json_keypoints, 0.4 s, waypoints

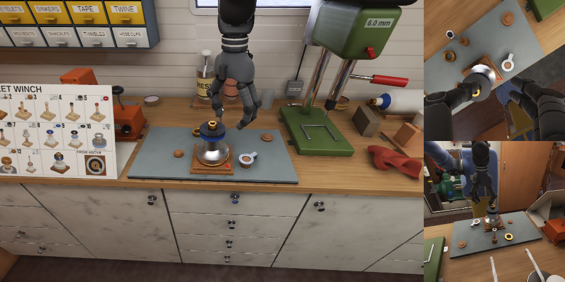R 616 24 207, 0 -2 -100, -53 -85 1, 63, tips 0 -43 177, 15 42 178, -15 42 178. Camera 139 10 499, 77 11 -63, 14 -99 0
{"arm": {"points": [615.9, 25.6, 327.4, 637.7, 58.9, 206.9, 593.5, -11.4, 208.1], "thumb": [0.0, -43.3, 176.6], "index": [15.2, 42.5, 178.4], "middle": [-15.2, 41.9, 178.3]}}

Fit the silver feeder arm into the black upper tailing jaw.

{"arm": {"points": [615.5, -27.9, 262.8, 638.8, -2.1, 142.0, 589.5, -58.1, 143.6], "thumb": [0.0, -39.5, 176.1], "index": [15.2, 37.6, 177.9], "middle": [-15.2, 38.8, 177.8]}}
